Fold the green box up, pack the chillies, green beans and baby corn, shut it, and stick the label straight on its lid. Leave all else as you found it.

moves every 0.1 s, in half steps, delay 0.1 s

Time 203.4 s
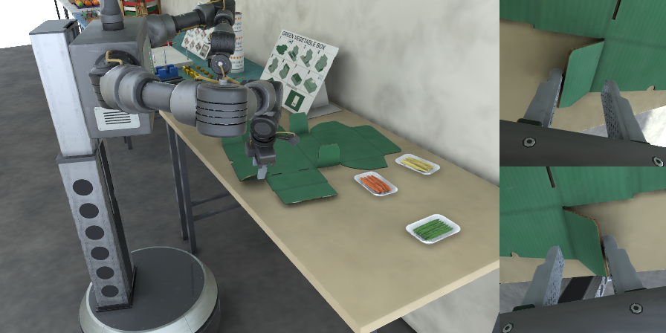C529 R500659534489592538525540412040e483578453 L476659615512592462525460412040e470575699

R478478571513500504500e521496526 L522480429487500496500
R477494573513500504500 L520494429487500496500
R477506573513500504500 L520506429487500496500
R481524567511498504500 L519524433489500496500
R483536560510500503500 L519536439490500497500
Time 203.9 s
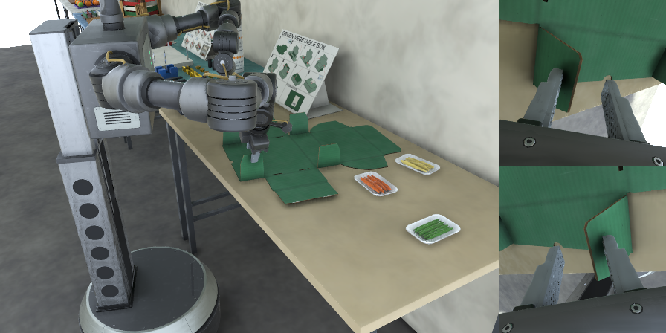C529 R495655551487587548524550417040e489579460 L481655598514587452524450417040e476576690

R487544548508500502500 L515546452
R489548536506500502500 L511548466494500498500e513548479
R493544523 L505542478
R496536513504500501500 L504534489496500499500
R498520506 L502520494
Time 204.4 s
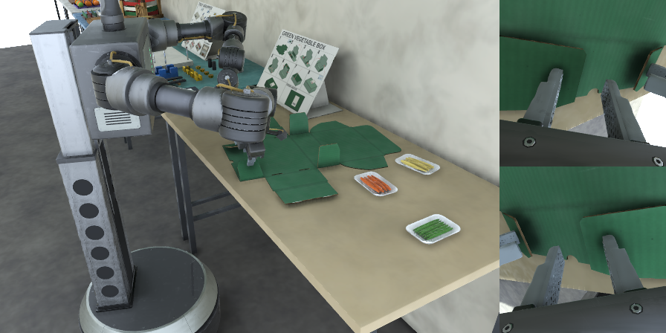C529 R492665562485584553523555420040e493589466 L485665587515584447523445419040e480588683

R498506499 L500506500
R500486492498500499500e497480495 L498486508
R504462480496500499500 L494462519504500501500
R514440456492500498500 L486440544508500502500
R517434432489500496500 L479434567511500504500
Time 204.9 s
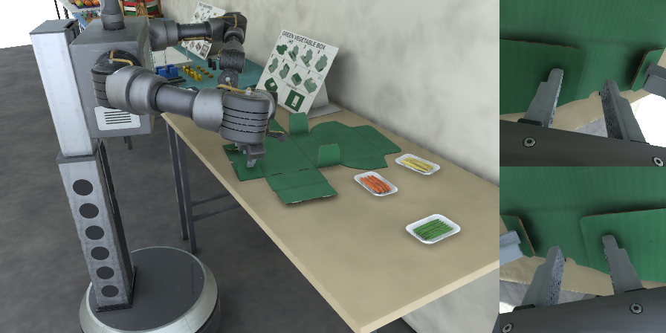C529 R493664561485584553523555420040e493587466 L485664588515584447523445420040e479587684

R526442416485500495500 L476442585515500505500
R531452413481500494500 L480452590519500506500
R532454437480500496500 L493454571519500506500
R526452462482500497500 L502452547517500505500
R517464486489500496500 L506464521511500504500e490442491
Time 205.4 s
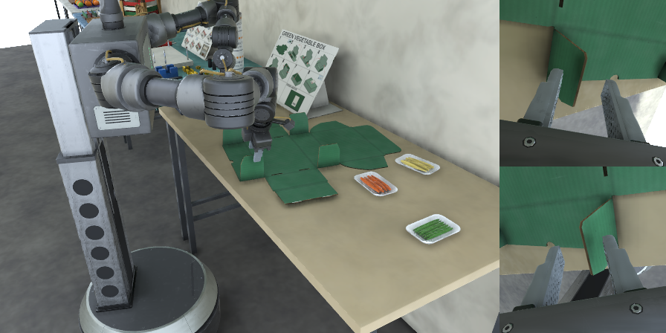C529 R498651544488590542525544414040e486575457 L480651605512590458525456414040e473570693

Re501476509 Le495468490
hold
hold
hold
hold
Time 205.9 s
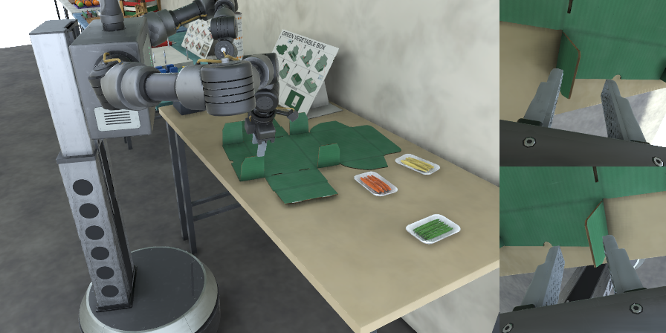C529 R500646542490592538526539412040e487569459 L481646608511592463526461411040e472562692

R501500504499508504540 L498500499502496501540
R505500512498518508540 L498500499501490503540
R509500524496532513540 L501500498503480505540
R515500534493546517540 L501502498504472508540
R517500541492558520540 L501502498506462508540
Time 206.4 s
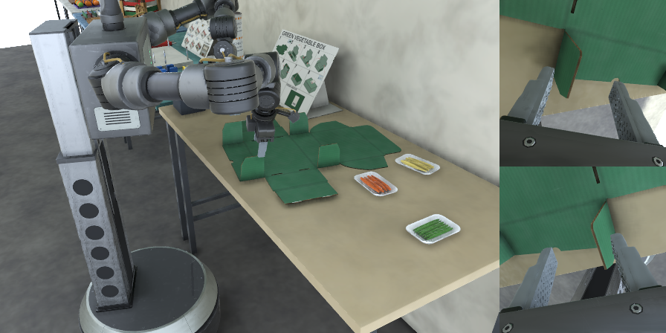C529 R502646545490592537510538408062e488569461 L481646608512593465534463414064e472561691

R520498544491566522540 L498502499507456511529
R519498546492568525500 L497502497507450513500
R521498546492570525500 L497502497507448513500
R519500546492568527500e524496549 L497504497507446513500
R521498548490570524500 L498502499508446513500
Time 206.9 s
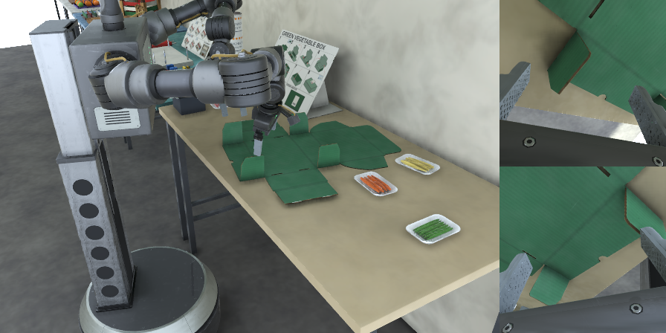C529 R506646555491593536454528416110e495570471 L481647607515596475567472432100e476557682

R521498548490570524500 L496502499508446515500
R521500548490570524500 L496502499508446515500
R520502550492570527500 L497502497507446513500
R518506556492566525500 L497504497507446513500e507484458
R515524574498550520500 L495504496507448513500
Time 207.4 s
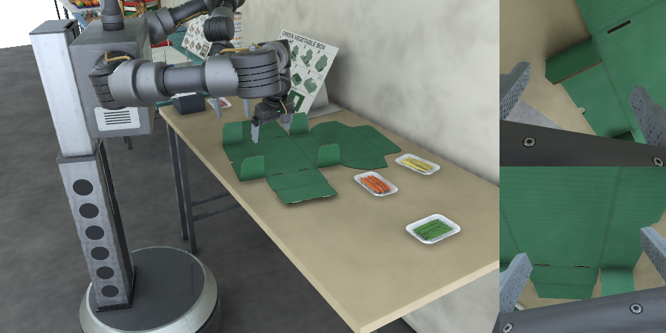C529 R511646567491594534411508455110e500570484 L480648607512598488593484467100e479553671

R510542589502532513500 L495506496508448515500
R504558602506516508500 L494508498508446515500
R501562603507506504500e518546585 L496512499507448513500
R500566601510500503500 L494520498507450513500
R499564596510498501500 L497528497507454511500
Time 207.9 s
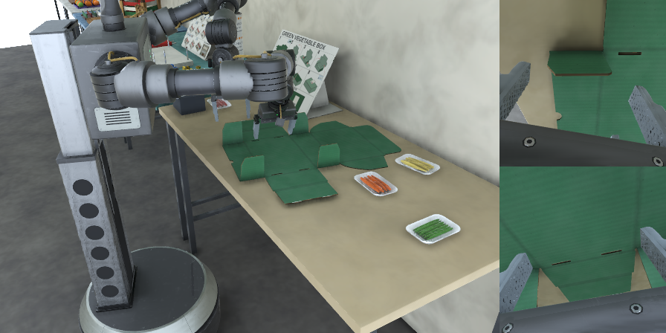C529 R513658589489592538404499474110e506579502 L479650606505600497599496510100e480552663

R500562575 L499542497504470508500
R499562552504500499500 L503554499
R498554527 L502552501e514538494
R499542510503500499500 L502542501500500500500
R499522502 L500522500
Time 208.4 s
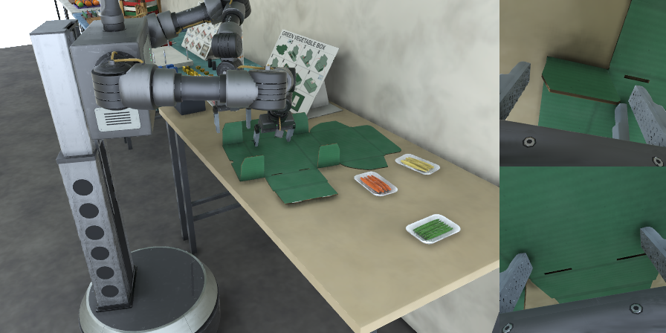C529 R513671603488590541404500473109e507591516 L479660606500600500596500527100e484561659

L500512500
hold
R499518497
hold
hold
hold
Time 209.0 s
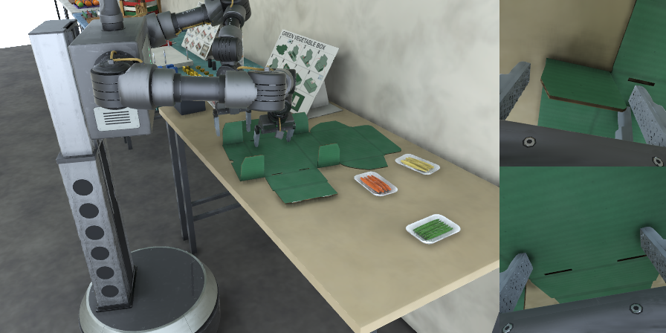C529 R513671603488590543404500473109e507592516 L479662606500600500596500527100e485563659

L504500501
hold
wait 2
L511496504
L521492507
L527484508
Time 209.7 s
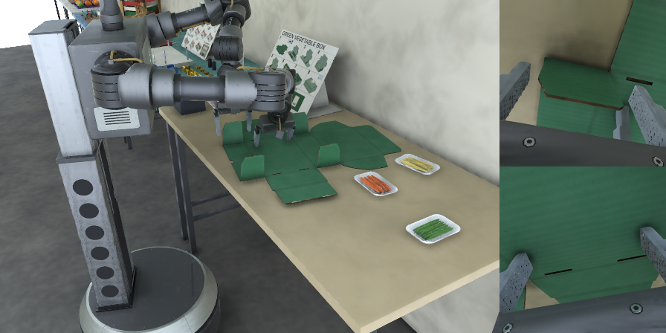C529 R513671603488590543404500473109e507592516 L480662606500600500596500527100e484563659

L527476508
L531470510
L537468509
L543470511
L548474513
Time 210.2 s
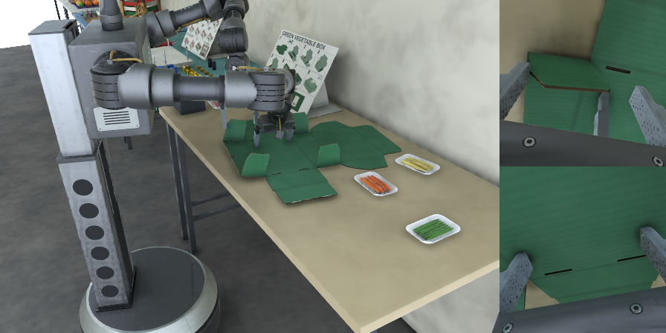C529 R513671603488590543404500473109e507592517 L486655608499600500596501527102e483559662

L553482517
L557486518
L559494520e496490501
L559500518
L557510518
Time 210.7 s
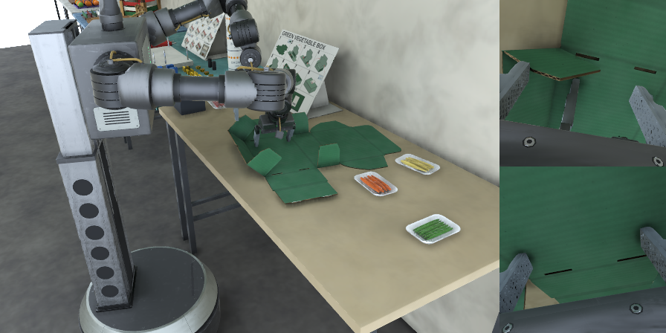C529 R513671603488590543404500473109e507592517 L497650611499600500596501527101e481555664

L558516516
L555522517
L550526515
L542526513
L536524511
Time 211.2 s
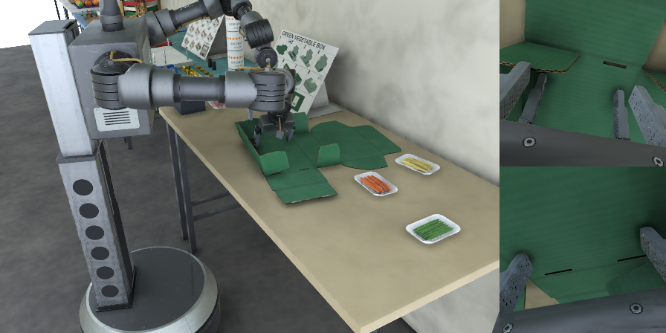C529 R513671603488590543404500473109e507592517 L509652614498600500596502527100e482557664

L523518507
hold
hold
hold
R502502486490500497491
R507482471481500494500
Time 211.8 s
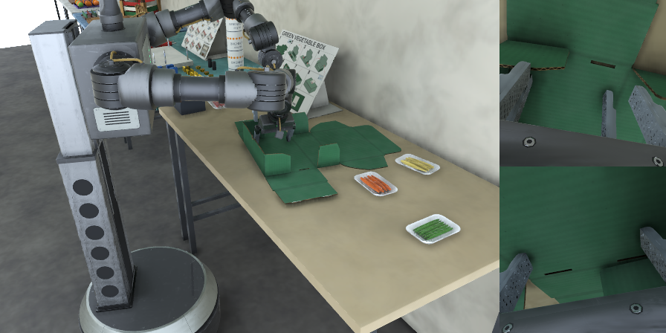C529 R513671603488590543404500473109e507592516 L512654615499600500596501527100e483559663

R513452452471500491500
R515422444466500489500
R506406435457500489500
R492406437455500488500e482374545
R462424446461500490500e474372542
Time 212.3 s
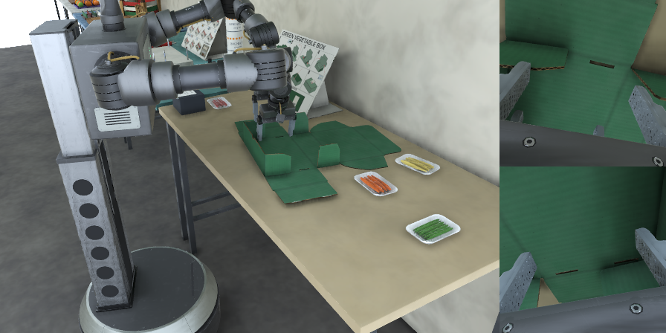C529 R515660593495598521404500473100e506577521 L513654615499600500596501527100e483559663

R438458458469500492500e474400536
R440516471e489472528
R461568484e505530518
R489592496
R506586502
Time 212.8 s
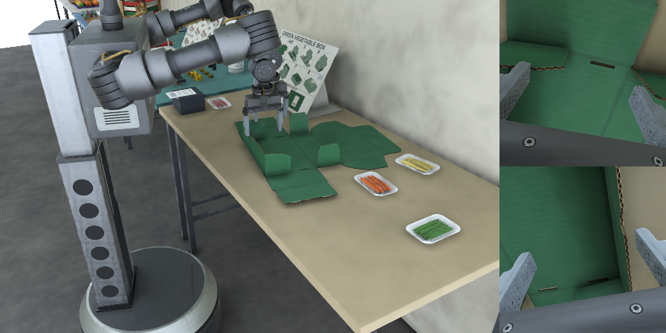C529 R505655584500600500404501473100e503562528 L512654615500600500596500527100e483559663

R513570504
R511556504
R508544502
R504538501
R502524501
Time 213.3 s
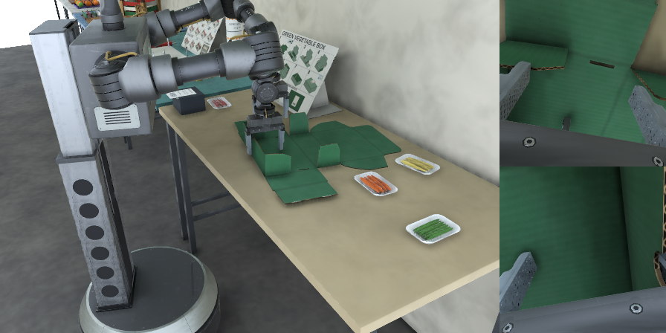C529 R507671584500600500404500473100e505574530 L513654615500600500596501527100e483559663

R502516501
hold
hold
L510488503
L521468507
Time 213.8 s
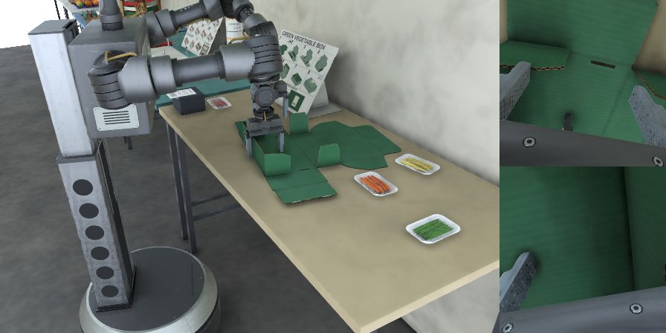C529 R507673584502600501404502473099e505575530 L512654615500600500596500527100e483559663

L556466515
L590482526
L615496534e512508447
L614504531
L585530522
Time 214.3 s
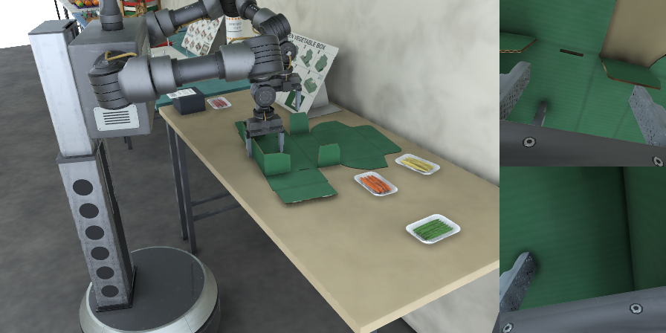C529 R507673584502600501404502473100e505575530 L526649619500600500596500527100e483557658

L548560513
L517576507
L503568503
L490542497
L483512495
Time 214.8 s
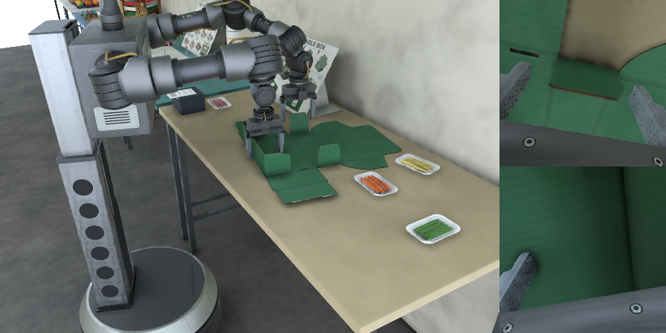C529 R507673584502600501404502473100e505575530 L537660623500600500596500527100e486567651

L479488493
L479476493
L471472491
L468470490
L462472488
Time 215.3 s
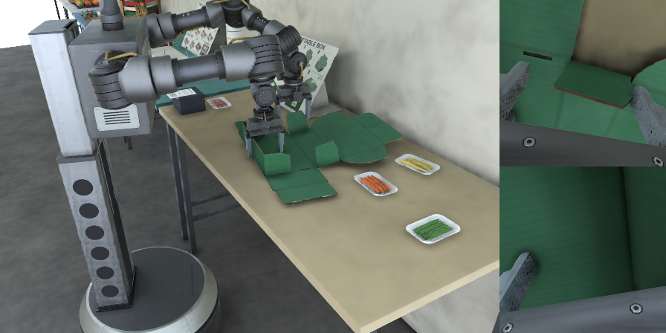C529 R507673584502600501404502473100e505575530 L533658621501600500596499527101e485564655

L458474487
L452480485
L450484486501500504489e491478516
L452492487e492480512
L455500488499500504479
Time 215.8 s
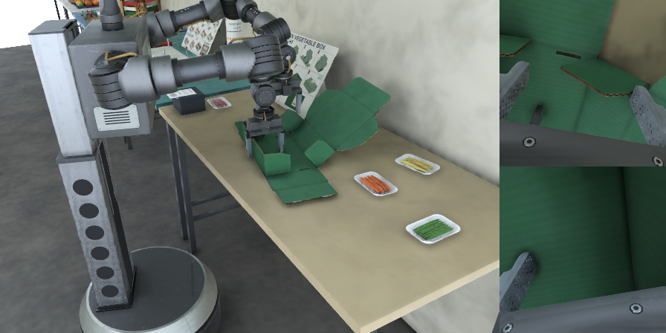C529 R507673584502600501404502473100e505575530 L523651618502600500596498527101e483559660

L458508487
L462514488499500504488
L464518489
L468520490
L471520493
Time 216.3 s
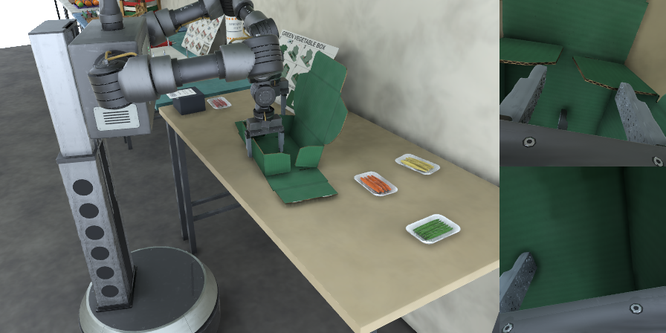C529 R507673584502600501404502473100e505575530 L513652616501600501596498527070e482557663

L475516494
L480512496
L483514495
hold
L492514498
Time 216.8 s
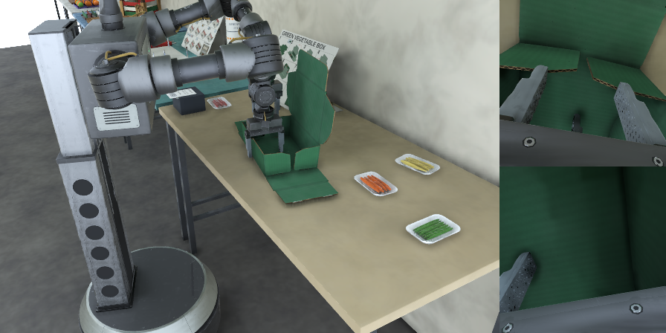C529 R507673584502600501404503473101e505575530 L508653614501600500596499527068e482558664

hold
hold
L494514498499502502495
hold
hold
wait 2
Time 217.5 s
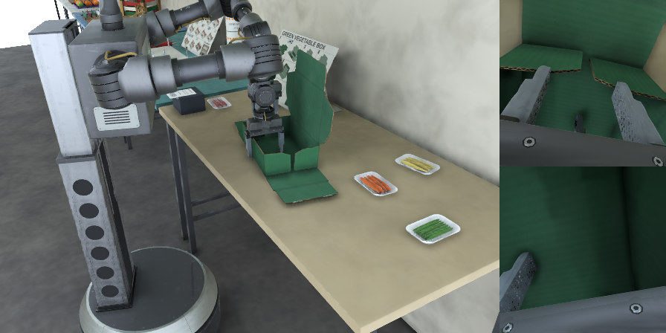C529 R507673584502600501404502473100e505575530 L508653614501600500596499527062e482558664

hold
L498512499499500502493
hold
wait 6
R494490498
R490464497
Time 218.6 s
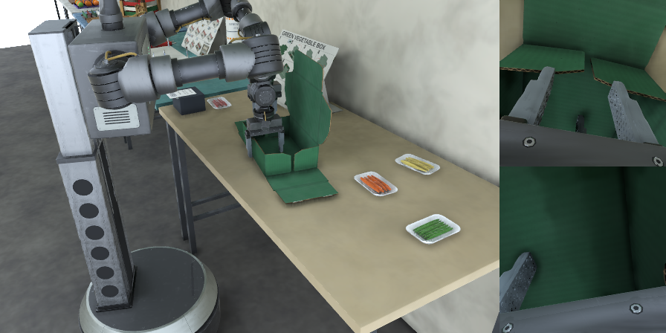C529 R507673584502600501404502473100e505575530 L507654614500600500596500527055e482558664

R492426493499498504500
R495398488499498502460e488418477
R501390477500496500460e484414470
R508400467497490501460
R516436448497476501460
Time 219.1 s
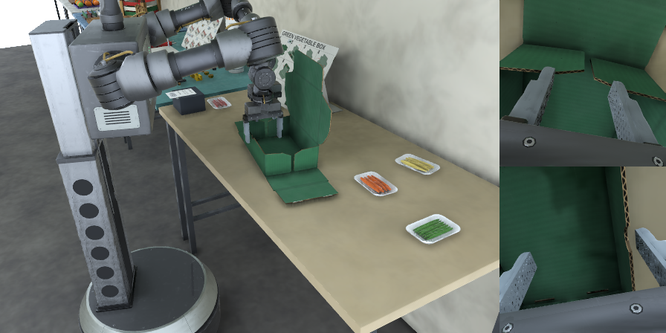C529 R505656582501600501404501472098e503561526 L507654614500600500596500527055e482558664

R524470430499466502460
R527494418499460502460
R531498415500458500460
R530496417500456500460
R529496419500456500500e488486429
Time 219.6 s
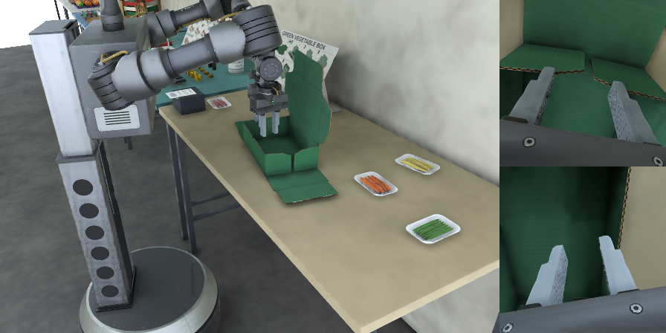C529 R510647566500600500415500448026e502554510 L507654614500600500596500527055e482558664

R529496421500458500500
R529498419498458499500
R529502421500458500500
R529506421503456499500
R529514427507458498500
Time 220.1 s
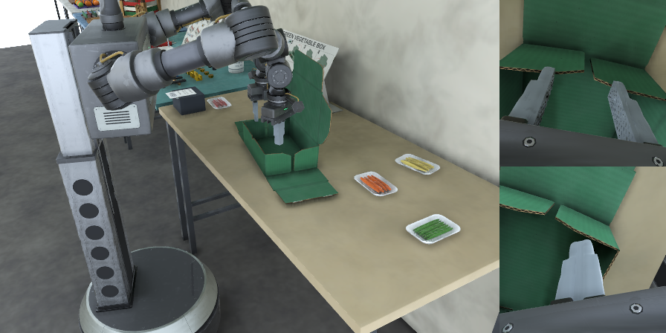C529 R517646547500600500438500421000e498552493 L507654614500600500596500527055e482558664

R530518432509458499500
R528524436509460499500e480516435
R528526437511458499500e479516439
R528526437511460497500
R530526438513460498500e480532442
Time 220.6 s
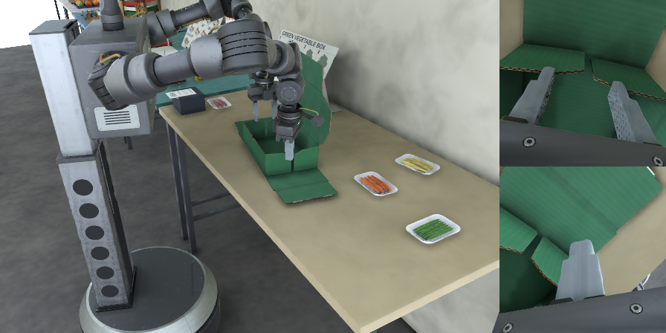C529 R524650530500600508469507405000e494556477 L507654614500600500596500527055e482558664

R530528438513460498500e482544442
R527528439511458497500
R526526437511458497500
R528528437511460497500e486536464
R527534441511462497500
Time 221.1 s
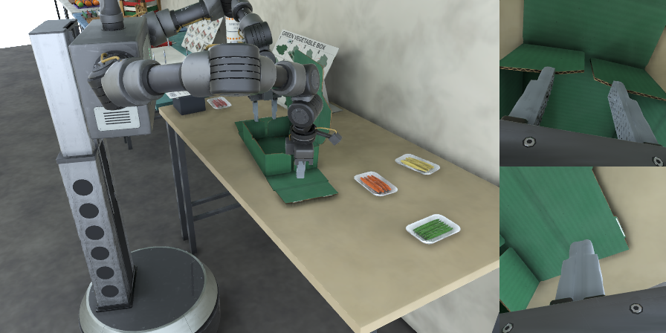C529 R530656515498598517503518402000e489564465 L507654614500600500596500527055e482558664

R522546448511464499500
R515556467507476498500
R509562486503486499500e507550498
R500552506
R496532520
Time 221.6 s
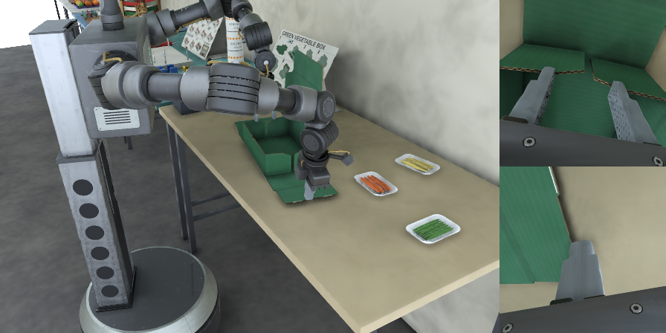C529 R534667505494597524526525407000e489573461 L507654614500600500596500527055e482558664

R493504529
R492484531
R492462531
R494450534502500501500
R491444535
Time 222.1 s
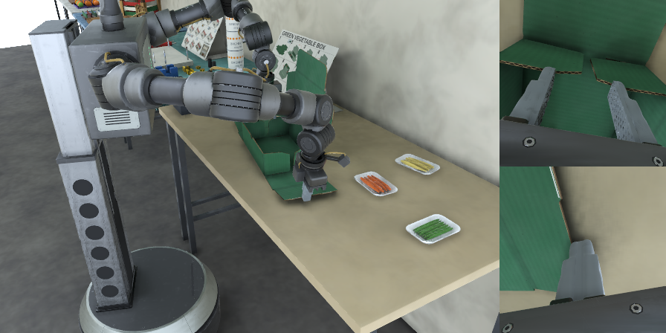C529 R533668509494597523527524407000e490575462 L508653613500600500596500527055e482558664

R491440535 L499512504
R491440537506500502500
R490442539510500503500
R489446543510500503500
R487450548
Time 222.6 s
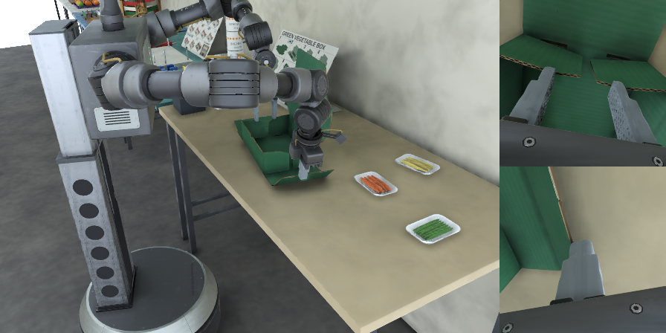C529 R531655517494596526526526407000e489568463 L508653614500600500596500527055e482558664

R486454550
R485458554
R485464554501500503500
R487468557
R486474558e512480529
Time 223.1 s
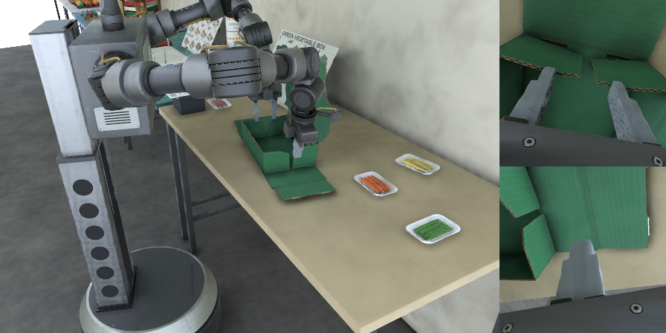C529 R527644529493596528526529408000e490564466 L508653614500600500596500527055e482558664

R483480562e513478533
R482486564500500500500e515486534
R482490564
R483494560
R485498554
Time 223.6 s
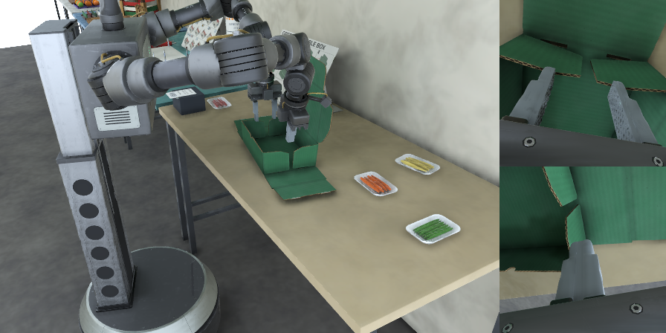C529 R523639543492596528526529408000e494560474 L508653614500600500596500527055e482558664

R491502535
hold
hold
R503500499
hold
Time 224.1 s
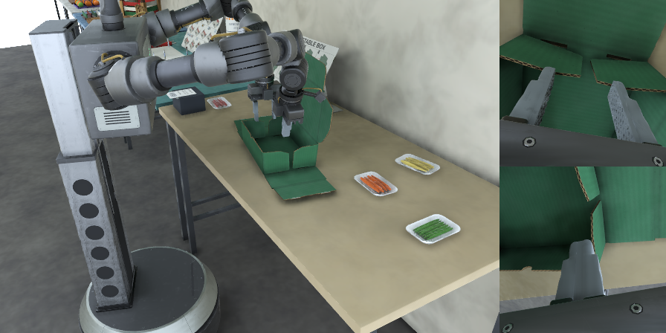C529 R521639550492596528526529408000e496560478 L508653614500600500596500527055e482558664

hold
hold
R502500501
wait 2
R507508483498500499500 L498510508
R514516460 L496510511
R522526429496500499500 L495512517
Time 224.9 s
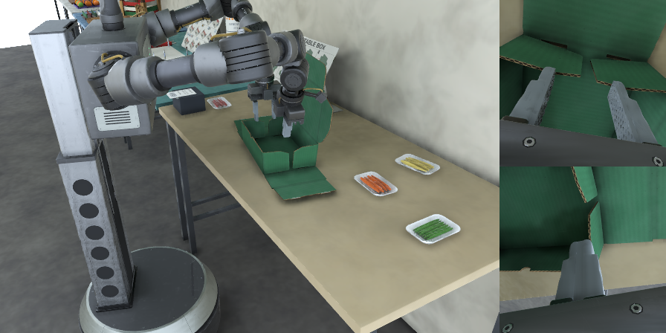C529 R522640549493596528526529408000e496560478 L507653614500600500596500527055e482558664

R526532410494500498500 L495512515
R530538396492500498500 L496512511
R531540392492500498500e480512458
R531546392492500498500e480512462
R531550394492500498500
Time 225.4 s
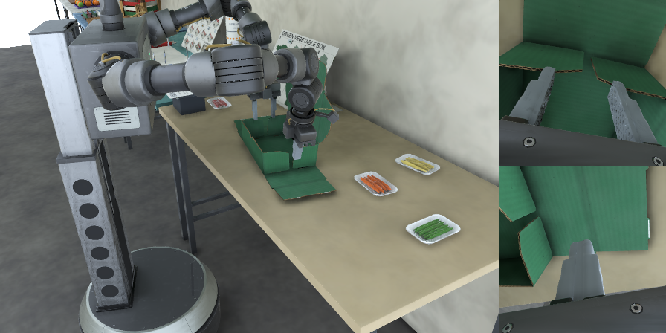C529 R528648526494597523527524407000e492564468 L507653616500600500596500527055e482558666

R528564404490500497500
R526572418490502497500
R515574450
R510564476496500499500
R503540497
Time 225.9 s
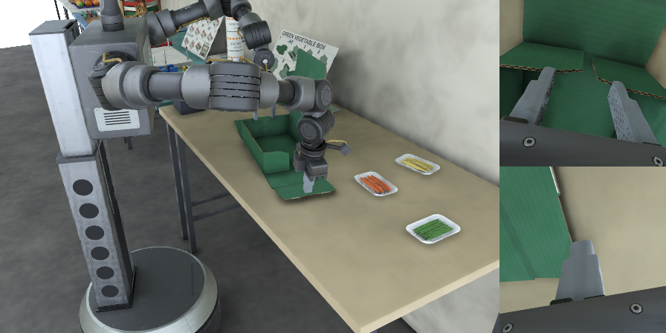C529 R534664507495598518526519405000e490571462 L507653616500600500596500527055e482558666

hold
hold
hold
hold
R505514506 L499512502500500500497
R508526509502500501500 L499512502500500500492
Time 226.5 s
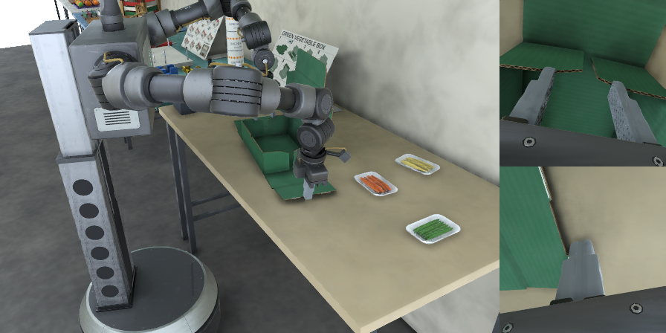C529 R534667507496598517527518405000e490573463 L507653616500600500596500527055e482558666

R509532511
R508526509 L499508502
R501516509
R500506508
R496500511502500501500
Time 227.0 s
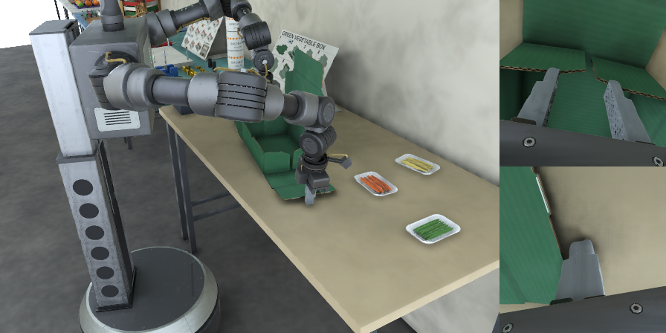C529 R535673509495598518527519405000e492577465 L507654616501600500596499527047e482558666

R496500513
R496498511
R499496510502500501500
R500488508504502501500
R499480510
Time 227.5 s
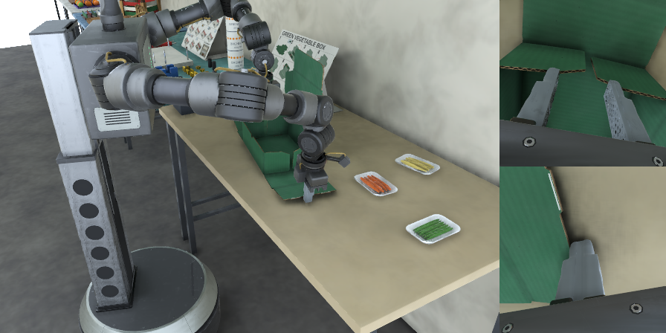C529 R534672511495598519527520406000e492577465 L507654616501600500596499527047e482558666

R496472513506500502500
R496468520506498502500
R495462524506500502500
R494458527504500501500
R492450533e498466506
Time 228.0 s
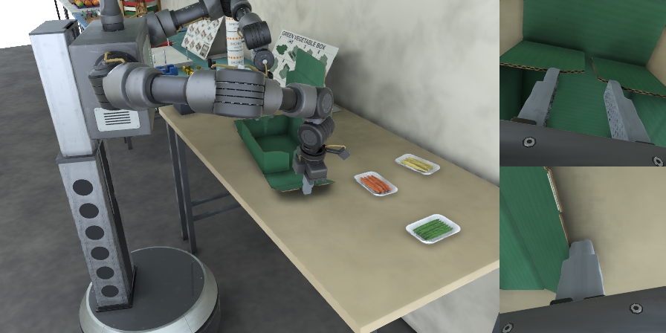C529 R534666514494597523526523406000e491574465 L507654616501600500596499527046e482558666

R490444539
R487446542504500501500
R485452541
R484456539506500502500
R483454543506498502500
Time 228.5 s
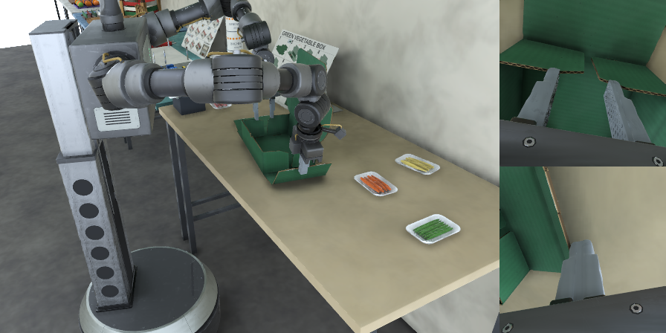C529 R531654522494597525526525407000e491567466 L507654616501600500596499527046e482558666

R482456545506500502500
R481458548506500502500
R480466550
R481470553 L499510502
R482476557
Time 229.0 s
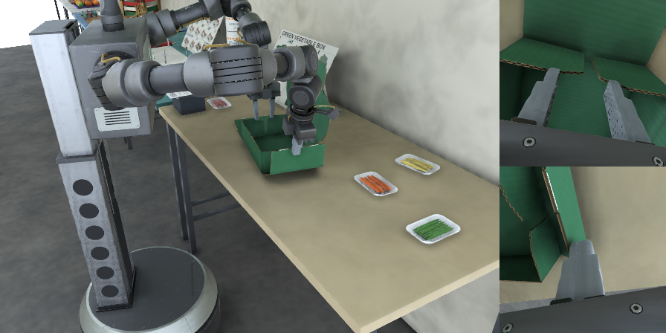C529 R527644532493596529525529408000e491563467 L507654616501600500596499527046e482558666

R482482559
R481488561
R483492562
R483496560
R485500556e517494541
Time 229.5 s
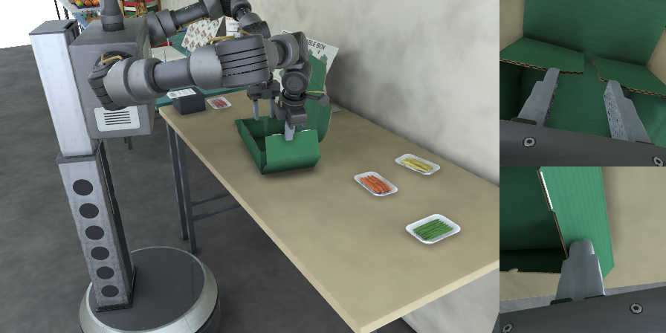C529 R523639546493596529525529408000e494561475 L507654616501600500596499527046e482558666

R491502537
hold
hold
hold
R498510493501502503522 L499512502
